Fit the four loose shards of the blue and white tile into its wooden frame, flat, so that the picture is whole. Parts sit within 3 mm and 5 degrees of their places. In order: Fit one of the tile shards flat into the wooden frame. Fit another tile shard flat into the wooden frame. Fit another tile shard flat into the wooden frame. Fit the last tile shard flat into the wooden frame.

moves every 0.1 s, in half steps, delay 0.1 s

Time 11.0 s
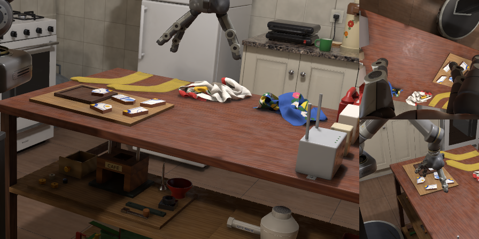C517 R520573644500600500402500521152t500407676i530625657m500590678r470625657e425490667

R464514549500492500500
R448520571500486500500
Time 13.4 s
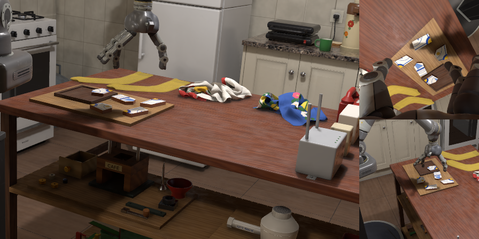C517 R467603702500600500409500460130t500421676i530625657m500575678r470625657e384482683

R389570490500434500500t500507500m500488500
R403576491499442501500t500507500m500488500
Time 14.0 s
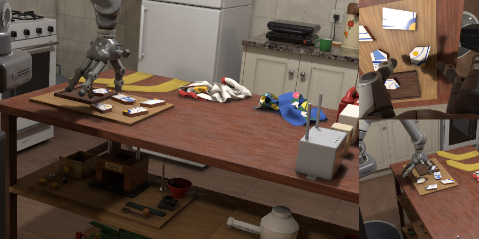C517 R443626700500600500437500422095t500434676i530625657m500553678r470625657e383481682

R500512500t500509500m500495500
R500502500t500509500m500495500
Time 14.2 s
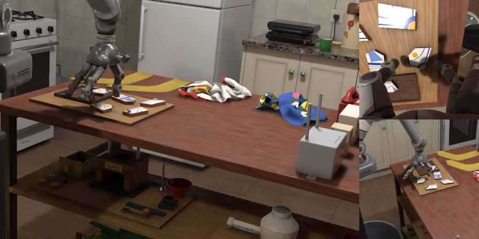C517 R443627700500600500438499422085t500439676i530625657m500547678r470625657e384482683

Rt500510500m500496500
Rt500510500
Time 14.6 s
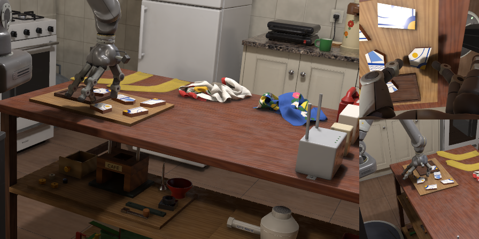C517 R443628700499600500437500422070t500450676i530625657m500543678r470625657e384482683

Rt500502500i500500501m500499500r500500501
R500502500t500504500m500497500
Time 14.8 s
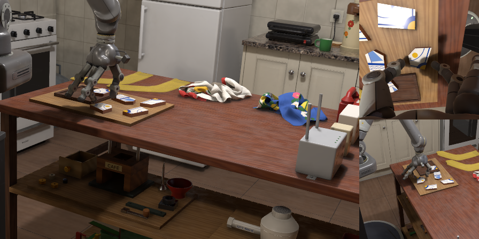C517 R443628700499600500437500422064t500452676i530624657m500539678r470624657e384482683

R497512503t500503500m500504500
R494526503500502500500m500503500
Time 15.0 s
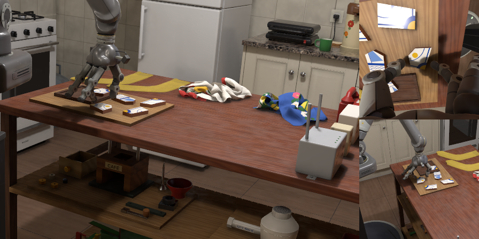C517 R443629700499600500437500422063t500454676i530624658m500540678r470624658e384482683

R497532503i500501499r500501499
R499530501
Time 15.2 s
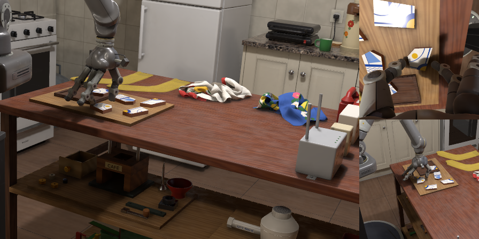C517 R442632701499600500437499423065t500454676i530623658m500542678r470623658e385484686

R501518499
R499508499i500502498r500502498
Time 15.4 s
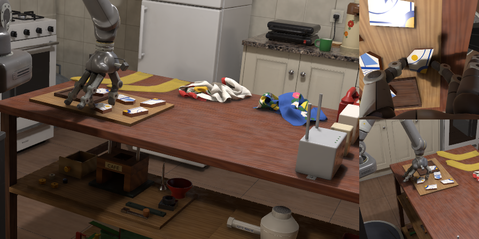C517 R443635701499600500437499423065t500454676i530623658m500543678r470623658e387486687

hold
R500500500
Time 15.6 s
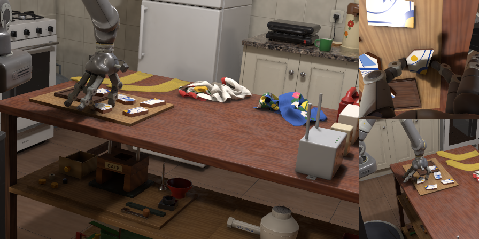C517 R442635701499600500437500423065t500454676i530623659m500543678r470623659e387486687

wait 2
Rt500504500i500502498m500496500r500502498
Rt500512500m500489500
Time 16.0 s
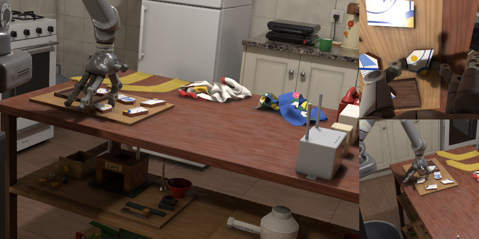C517 R443635701499600500437500423065t500454676i530623659m500543678r470623659e387486687

Rt500504500m500498500
Rt500503499i500501499m500495499r500501499
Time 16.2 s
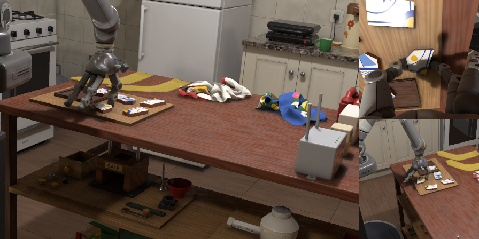C517 R443635701499600500437500423054t500459676i530622659m500537678r470622659e387486687

Rt500505499i500498501m500490498r500498501
Rt500509498i500494505m500484497r500494505
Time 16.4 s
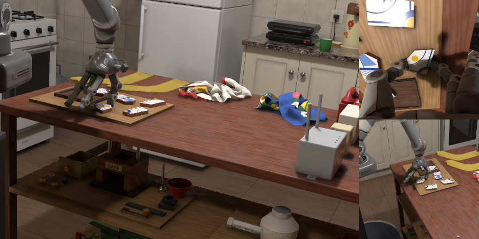C517 R443635701499600500437500423054t500460676i530621660m500537678r470621660e387486687

R500498500t500509498i500493506r500493506
R500482500500498500500t500512498i500494504m500484497r500494504
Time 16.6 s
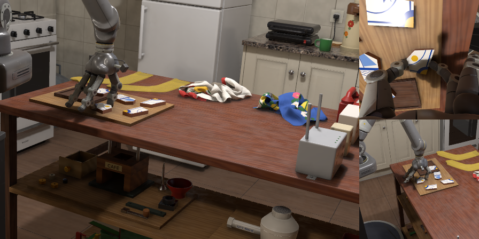C517 R443635701499600500437500423052t500460676i530615665m500535678r470615665e387486687

R498464504500490500500i500495504r500495504
R489452515500468500500i500495503m500484496r500495503
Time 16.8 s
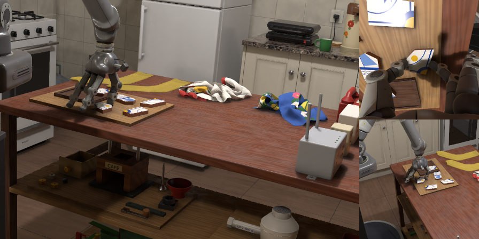C517 R443632701500600500438500422051t500460676i530611668m500535678r470611668e385483685

R486452526500444500500i500494504r500494504
R483462535500426500500
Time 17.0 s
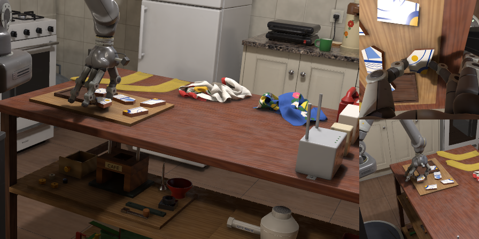C517 R441627703500600500451500413051t500461676i530609670m500535678r470609670e383480681

R481474539500416500500i500495503r500495503
R478484539500414500500
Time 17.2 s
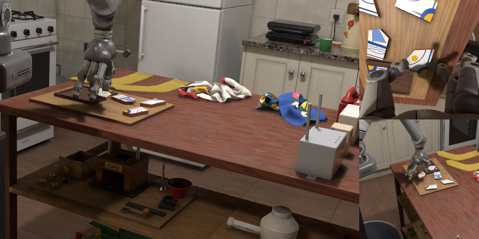C517 R439623707500600500479500402051t500461676i530606672m500535678r470606672e383478678

R478490539500416500500
R480492537500416500500
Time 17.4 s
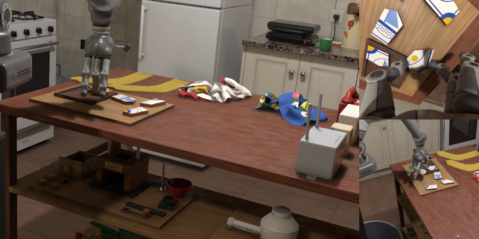C517 R437622711500600500512500401051t500461676i530603673m500535678r470603673e383477677

R480496537500414500500i500498501r500498501
R478500539500414500500
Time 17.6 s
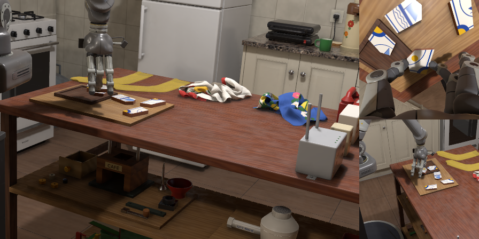C517 R435621715500600500544499410051t500461676i530603673m500535678r470603673e384477676

R480502537500418500500
R483508535501426501500
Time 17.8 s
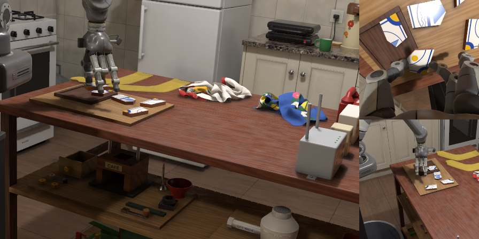C517 R432621720501600499570499429051t500461676i530602674m500535678r470602674e385477676

R486514529501436501500i500498501r500498501
R488524519500456500500
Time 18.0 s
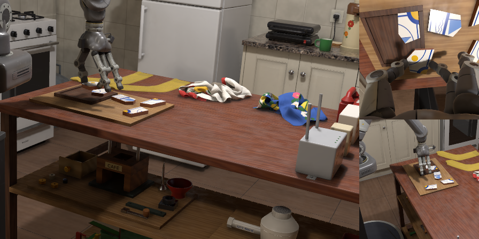C517 R431622723500600500587500451051t500461676i530602674m500535678r470602674e387478677

R492530512500476500500
R497522506500490500500
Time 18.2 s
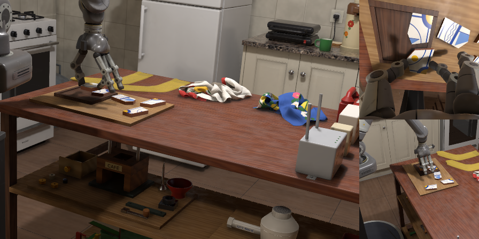C517 R429626725500600499593499464051t500461676i530600674m500535678r470600674e388480679

R500508500
hold
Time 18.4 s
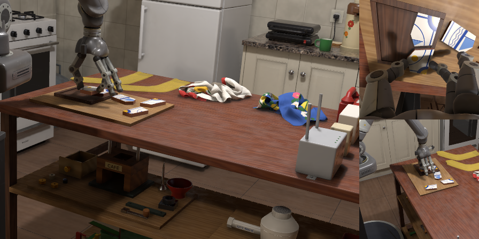C517 R429628726500600499594499467051t500461676i530600674m500535678r470600674e389481680

hold
R500500500
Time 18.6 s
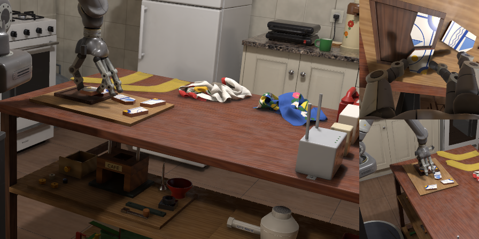C517 R429627725500600499594499467051t500461676i530600674m500535678r470600674e389481680

hold
hold
hold
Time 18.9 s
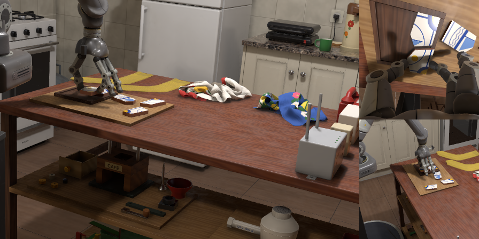C517 R429628726500600500594499466051t500461676i530600674m500535678r470600674e389481680

R499498501
R497498503500500497500
R497500503e497500500
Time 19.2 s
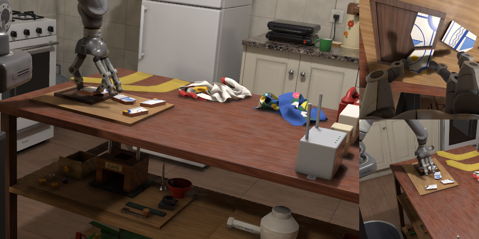C517 R429627726501600500594499466051t500461676i530600674m500535678r470600674e388481680

R499500501499500499500e503500500
hold
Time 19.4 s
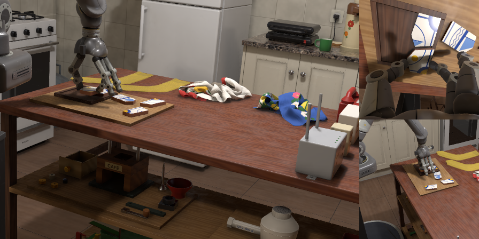C517 R429628726502600499594498466051t500461676i530600674m500535678r470600674e388481680

hold
hold
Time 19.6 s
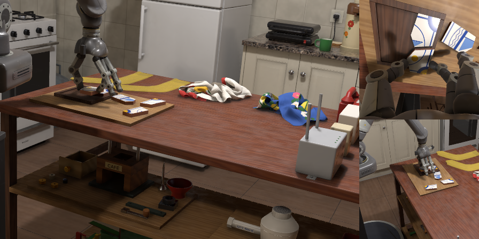C517 R429628726502600499594498466051t500461676i530600674m500535678r470600674e388481680

R500504500
R500508500501498499500
R500510500500498497500
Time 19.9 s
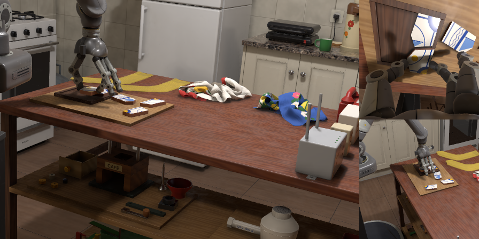C517 R429628726502600499594498466051t500461676i530600674m500535678r470600674e389481680

R499510501499500496500
R498510504499500496500
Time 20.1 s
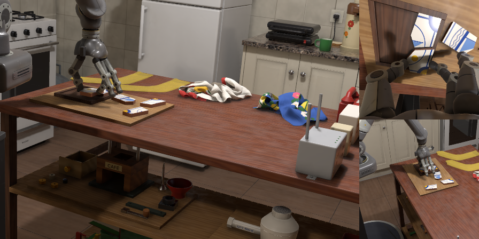C517 R429629726503600499594497467051t500461676i530600674m500535678r470600674e388482682

R497508506499500496500
R498508504
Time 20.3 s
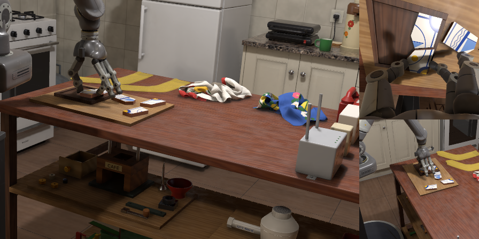C517 R429631727505600498594495467051t500461676i530600674m500535678r470600674e387482683

R500508500
R501506499
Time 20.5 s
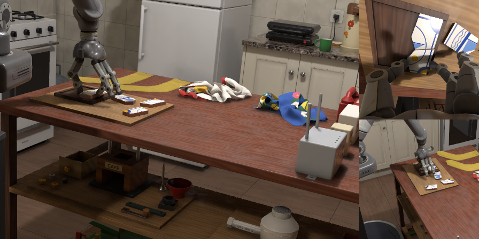C517 R428632727506600498594494467051t500461676i530600674m500535678r470600674e387483684

R500504497
hold
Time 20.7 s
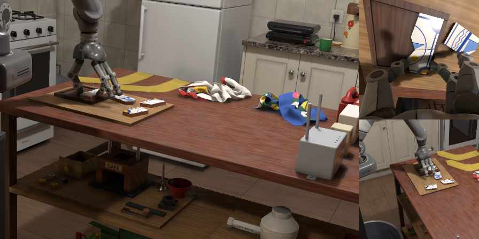C517 R429632727506600498594494467051t500461676i530600674m500535678r470600674e387483684

hold
hold
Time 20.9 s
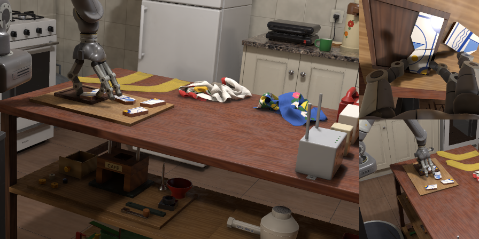C517 R428632727506600498594494467051t500461676i530600674m500535678r470600674e387483684

R500500500t500506499m500491498
R500502500t500499500m500499500
R500500500t500498500m500501500
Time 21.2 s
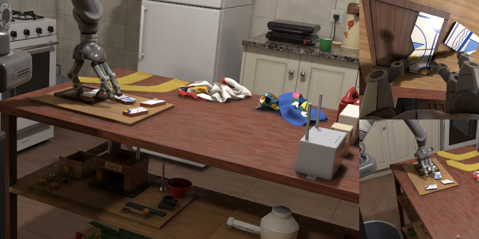C517 R428633727506600498594494467052t500461676i530600674m500536678r470600674e387483684

R501496499t500497500m500502500
R504480496500494500500t500496500m500504500
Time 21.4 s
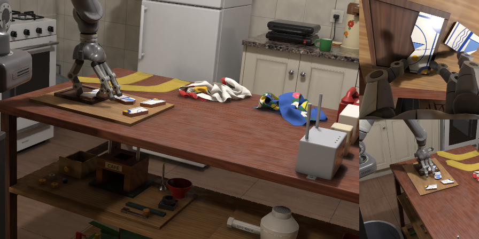C517 R429632727505600498594494467054t500459676i530600674m500537678r470600674e387483684

R510466493499482501500t500496500m500504500
R522462486497460503500t500498500i500511493m500504500r500511493
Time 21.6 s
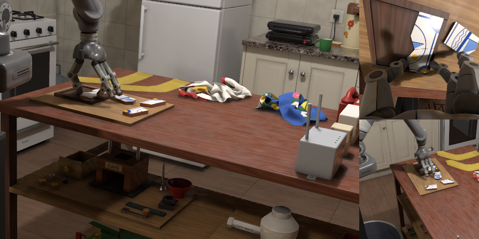C517 R429630726506600499595494471058t500457676i530600674m500539678r470600674e387481681

R535468476497436503500t500499500i500515491r500515491
R544478468497420503500i500515490r500515490
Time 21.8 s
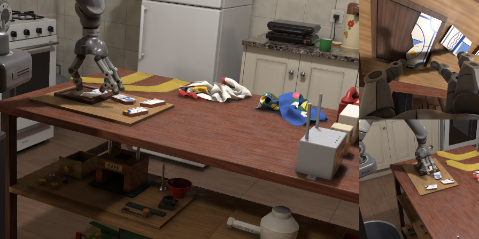C517 R432626724505600498599495489061t500456676i530605671m500541678r470605671e391479677

R549484464497414503500i500512491r500512491
R548490464497412503500i500509492r500509492
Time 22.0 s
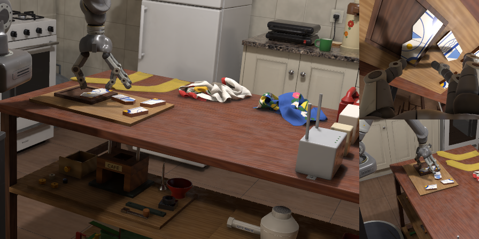C517 R437624720505600499598496521062t500456676i530615665m500542678r470615665e396477672

R548492464497412503500i500510491r500510491
R549494464497412503500
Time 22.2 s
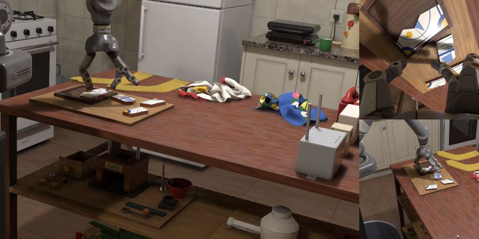C517 R442622717504600499585497553062t500456676i530618663m500542678r470618663e401477668

R547496466498412504500i500505496r500505496
R548498467498412504500i500505496r500505496
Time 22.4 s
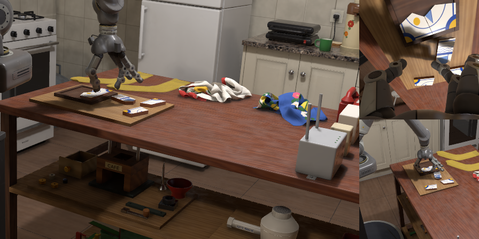C517 R448622713503600500563498578062t500456676i530620661m500542678r470620661e406477664

R550500466499412501500i500505496r500505496
R549502464499410501500i500502498r500502498
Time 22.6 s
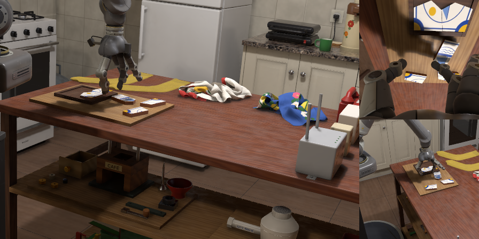C517 R453622709502600500533499594062t500456676i530623659m500542678r470623659e411477660

R549502464500410503500
R549504464500412503500
